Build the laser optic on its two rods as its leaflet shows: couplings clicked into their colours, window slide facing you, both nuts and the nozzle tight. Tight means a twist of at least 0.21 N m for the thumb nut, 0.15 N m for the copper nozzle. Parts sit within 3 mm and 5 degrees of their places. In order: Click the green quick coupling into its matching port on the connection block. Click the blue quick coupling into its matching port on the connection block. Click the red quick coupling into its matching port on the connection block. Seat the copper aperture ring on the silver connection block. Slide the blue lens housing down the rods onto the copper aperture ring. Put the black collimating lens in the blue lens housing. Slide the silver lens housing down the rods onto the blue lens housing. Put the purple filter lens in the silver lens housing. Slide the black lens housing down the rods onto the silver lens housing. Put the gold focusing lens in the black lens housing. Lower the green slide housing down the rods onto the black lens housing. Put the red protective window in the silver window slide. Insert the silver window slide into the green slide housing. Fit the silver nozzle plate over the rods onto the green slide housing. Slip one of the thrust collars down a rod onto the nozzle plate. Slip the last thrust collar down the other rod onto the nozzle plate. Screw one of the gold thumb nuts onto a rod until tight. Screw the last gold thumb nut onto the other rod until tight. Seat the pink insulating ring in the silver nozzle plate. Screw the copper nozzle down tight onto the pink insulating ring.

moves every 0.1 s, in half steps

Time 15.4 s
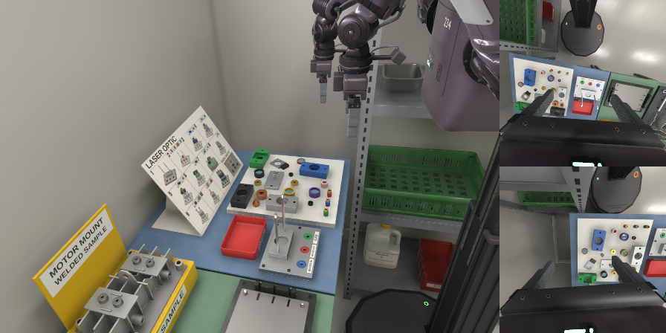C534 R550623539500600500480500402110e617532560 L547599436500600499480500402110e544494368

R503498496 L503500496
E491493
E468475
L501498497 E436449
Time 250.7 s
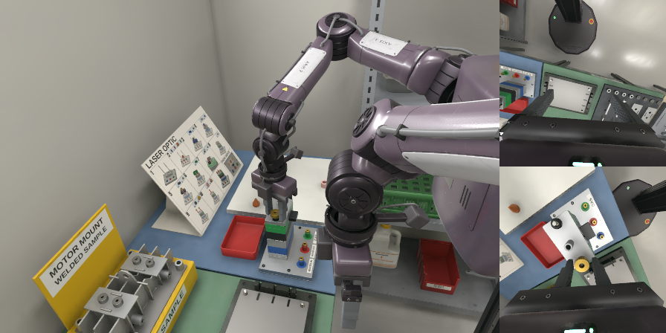C534 R498655422500600500579500439035e545556471 L522622339500600499487500401110e542518274

R501498499500392500500
R503498500500392500500e495480487
R503498500501392501500
R501498499501392501500
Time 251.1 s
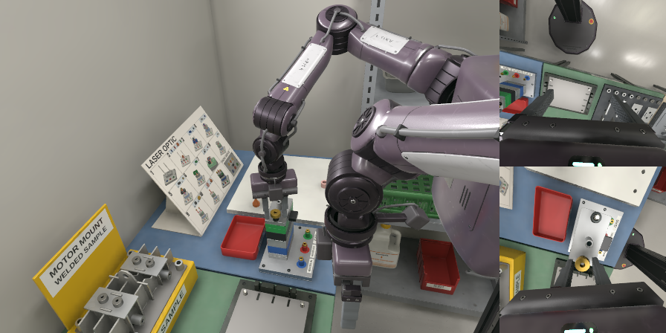C534 R498655422500600500599500517035e544552469 L522622339501600499487500401110e542518274

R501498499500392500500e497498497
R503498500500392500500
R503500500500392500500e497500497
R501498499500392500500
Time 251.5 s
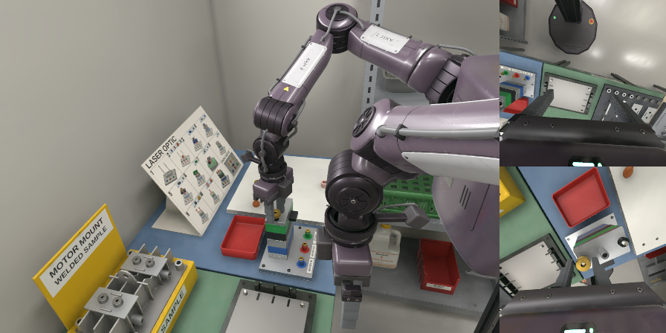C534 R498655422500600500555500584035e544551469 L522622339501600499487500401110e542518274

R501498499500392500500e497500497
R503498500500392500500e499508501
R503500500500392500500
R503498500500392500500e499500499
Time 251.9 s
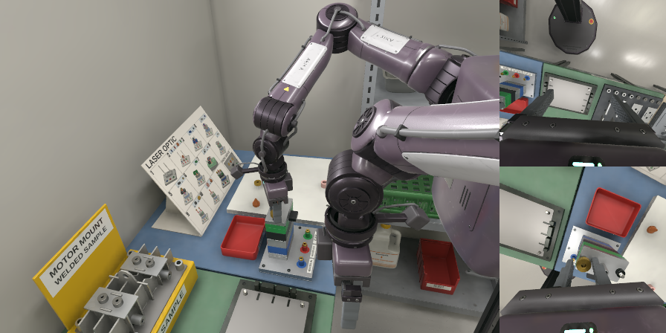C534 R498655422500600500476500597035e544550469 L522622339501600499487500401110e542518274

R501498499500392500500
R501500499500392500500e497500497
R501498499500390500500e497506500
R503498500500390500500
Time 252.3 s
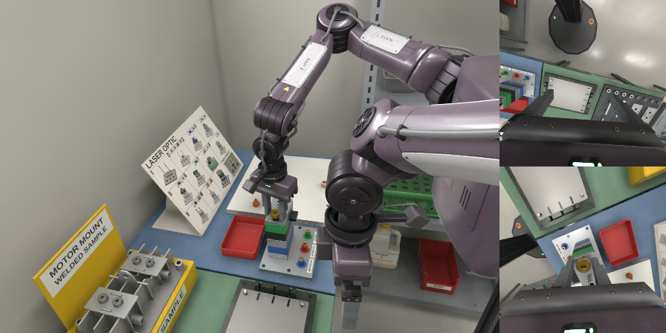C534 R498655422500600500418500557035e544551469 L522622339500600500487500401110e542518274

R503498500500392500500e499506501
R503498500500392500500
R503500500500392500500
R501498499500392500500
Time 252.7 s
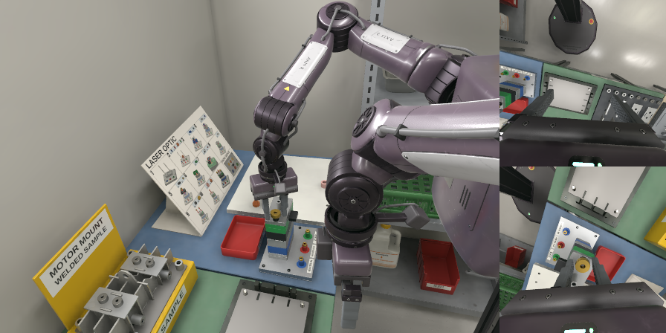C534 R498655422500600500405500469035e544550469 L522622339501600499487500401110e542518274

R503498497500400500500
R501498499500436500500
hold
hold
